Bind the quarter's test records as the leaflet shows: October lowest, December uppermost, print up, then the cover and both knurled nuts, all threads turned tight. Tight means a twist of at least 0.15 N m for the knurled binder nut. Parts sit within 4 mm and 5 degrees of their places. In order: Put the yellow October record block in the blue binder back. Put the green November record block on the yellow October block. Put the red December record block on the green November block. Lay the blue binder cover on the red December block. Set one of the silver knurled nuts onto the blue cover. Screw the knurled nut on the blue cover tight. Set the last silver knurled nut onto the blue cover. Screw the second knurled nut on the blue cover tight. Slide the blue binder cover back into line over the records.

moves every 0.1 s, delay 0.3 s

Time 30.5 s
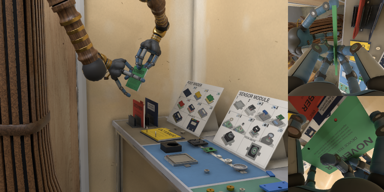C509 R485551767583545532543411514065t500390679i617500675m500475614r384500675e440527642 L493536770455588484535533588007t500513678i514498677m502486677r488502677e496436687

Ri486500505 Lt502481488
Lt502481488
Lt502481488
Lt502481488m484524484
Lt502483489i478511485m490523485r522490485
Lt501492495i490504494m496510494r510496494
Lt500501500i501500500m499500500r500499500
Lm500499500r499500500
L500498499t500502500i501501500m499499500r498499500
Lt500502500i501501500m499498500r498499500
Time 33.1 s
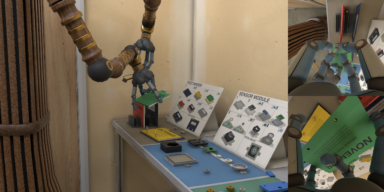C509 R508578737536592515584461537065t500390679i617500675m500475614r385500675e449526629 L491541782485599494543512589032t500526679i526500679m500474679r474500679e498434689

R513540483495499512500 L495546502502500494500
R507532490497499507500 L496536500502500496500
R502523495499500503500 L497527499
R499514497 L498517498
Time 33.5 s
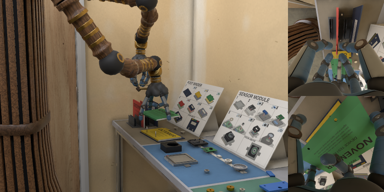C509 R518599726507600503591492541064t500390679i617500675m500475614r385500675e461518633 L489565786496600498544504590032t500526679i526500679m500474679r474500679e497449694

R499508497 L498510499
R499503498 L499504499
L499501498500500499500
hold
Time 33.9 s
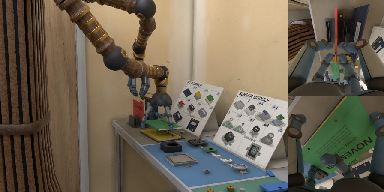C509 R520611723500600500591500542065t500390679i617500675m500475614r385500675e463515638 L488577786499600499545501590032t500526679i526500679m500474679r474500679e496457695

L499499499
hold
hold
R499499499
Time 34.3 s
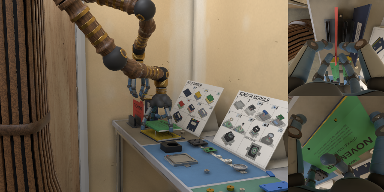C509 R520612723500600500591500542064t500390679i617500675m500475614r385500675e463515639 L488579786500600500545500590032t500526679i526500679m500474679r474500679e496458695

R498500499
R498500499501499499500
R497500498
R497501498
R497503498501500499500
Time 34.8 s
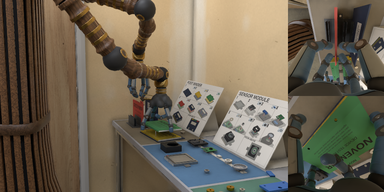C509 R520612723500600500591500542065t500390679i617500675m500475614r385500675e463515639 L488579786500600500544500590032t500526679i526500679m500474679r474500679e496458696

R498504498
R499504499
R500503499
R499502499
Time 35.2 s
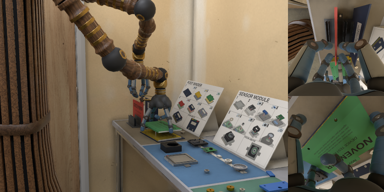C509 R519613723501600501590498543064t500390679i617500675m500475614r385500675e462517638 L488579786500600500544500590032t500526679i526500679m500474679r474500679e496458696

hold
hold
hold
hold
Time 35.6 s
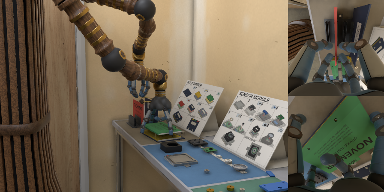C509 R519616723502600501590498543065t500390679i617500675m500475614r385500675e462517638 L488579786500600500544500590032t500526679i526500679m500474679r474500679e496458696

R499500499 L499502499
R499503499 L499506499
R499507499 L498512499
R499509499 L498517498501500500500
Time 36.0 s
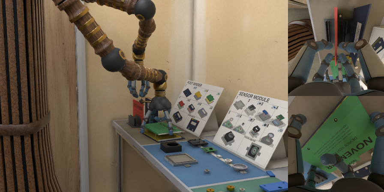C509 R519616723502600501590498543064t500390679i617500675m500475614r385500675e461517638 L488579786500600500544500590032t500526679i526500679m500474679r474500679e496458696

R499509498 L498519499
R499507498 L499518499
R499504499 L499514498
R499502499 L499509498
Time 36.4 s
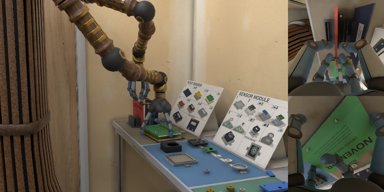C509 R519619723502600501590498543065t500390679i617500675m500475614r385500675e462516640 L488584786500600500544500590032t500526679i526500679m500474679r474500679e495462696

L499503499
L499500499
hold
hold
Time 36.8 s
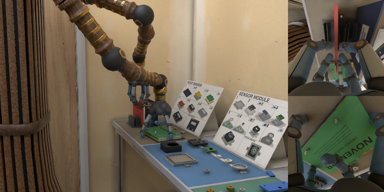C509 R519622723502600501590498543064t500390679i617500675m500475614r385500675e461516641 L488591786500600500544500590032t500526679i526500679m500474679r474500679e494466697

Ri511500494r489500494
Rr488500494
Ri512500493r487500493
Ri509500494r490500494
Ri503500498r497500498
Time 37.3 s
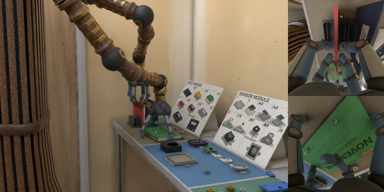C509 R519622723502600501590498543065t500390679i618500675m500475614r384500675e461516641 L488591786500600500544500590032t500526679i526500679m500474679r474500679e494466697

Ri500500501
Ri498500502r502500501
hold
Rr501500501
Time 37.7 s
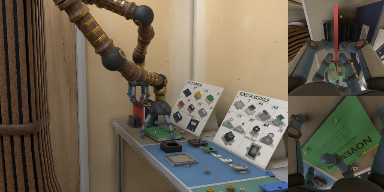C509 R519622723502600501590498543065t500390679i630500667m500475614r370500668e461516641 L488591786500600500544500590032t500526679i526500679m500474679r474500679e494466697

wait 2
R498496499 Lt500496500i495500500m500505500r504500500
R498493499
R499486498 Lt500496500i495500500m500505500r505500500
R499479498e506499493 Lt500496500i495500500m500505500r505500500
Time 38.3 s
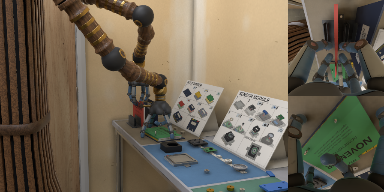C509 R519622723502600501590498543064t500390679i629500669m500475614r372500669e461516641 L488591786500600500544500590032t500526679i526500679m500474679r474500679e494466697

R499470499 Lt500496500i495500500m500505500r505500500
R499465499 Lt500496500i495500500m500505500r505500500
R499466499 Lt500495500i494500500m500506500r505500500
R499470499 Lt500499500i498500499m500502499r502500499
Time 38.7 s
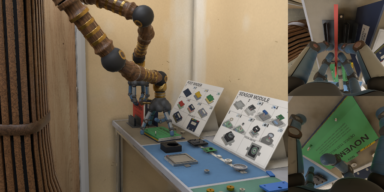C509 R519617723502600502590498543065t500390679i629500669m500475614r372500669e462517638 L488591786500600500544500590023t500521679i521500679m500479679r479500679e494466697

R499478499 Lt500493496i488501493m500512493r512500493
R499486499 Lt500486490i478501485m499522485r522499485
R500493499 Lt500481488i472501481m498527481r528499481
Lt500483489i474503482m497525483r523496484
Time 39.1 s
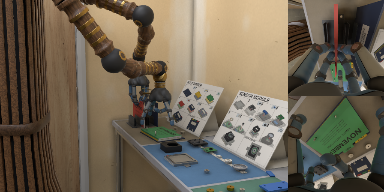C509 R519602723502600502590497543064t500390679i629500669m500475614r372500669e462517633 L488591786500600500545500590014t500518680i517499680m501483680r482500680e494466697

R499499499 Li475504483r521495486
Lr520494487
Lm496524484
Li476505483r520493487
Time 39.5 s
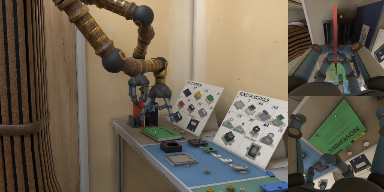C509 R519599723502600501590498543065t500390679i629500669m500475614r372500669e463517633 L488591786500600500545500590008t500515677i513498677m502487677r488503676e494466697

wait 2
R495495498501500498500 L499496499i476507484r520492487
R489489498502500495500 L498492499
R481480499503501491500 L498483499
R474473500504501488500e473520480 L498473499i476508483m495524484r520491487
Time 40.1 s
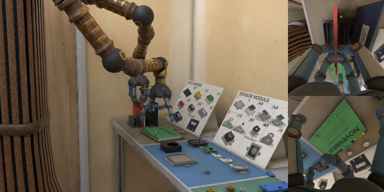C509 R519598723502600501590498543065t500390679i629500669m500475614r372500669e463517633 L488591786500600500545500589008t500515677i513498677m502487677r488503676e494466697

R466467504506501484500e464523480 L499462498
R462463508507502481500e456523485 L499454498
R461462514508503480500e455519493 L499448499t501484489i476509483r520489487
R463463521508503479500 L499445500
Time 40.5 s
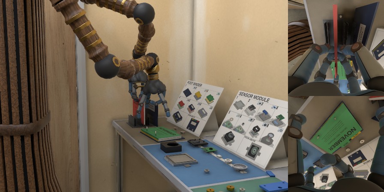C509 R513591723514599506590485542065t500390679i629500669m500475614r372500669e454524626 L488585786500600500545500590008t500515677i513498677m502487677r488503676e495462696

R464465527507502479500 L502447498499499502500
R465468531507502480500 L505451496498499505500
R468470534507502480500 L509458492496500510500t501484490i476510483m494524484r520488487
R470470537508502480500 L511466487495500514500
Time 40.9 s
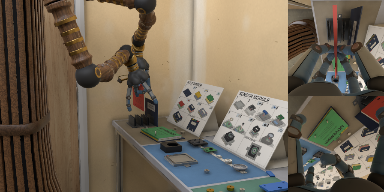C509 R500576728538591516584459536065t500390679i629500669m500475614r372500669e434533622 L488566786500600501545499590008t500515677i513498677m502487677r488503676e497448692

R472470539508501481500e514494521 L511474480494500518500
R474472539507501482500e520490526 L509480475493500520500t501484490i476511483r519487487
R478475535506501483500e518489529 L505485475493500519500
R481479530506501486500e513489527 L501488478494500517500t501484490i475512483r519486487
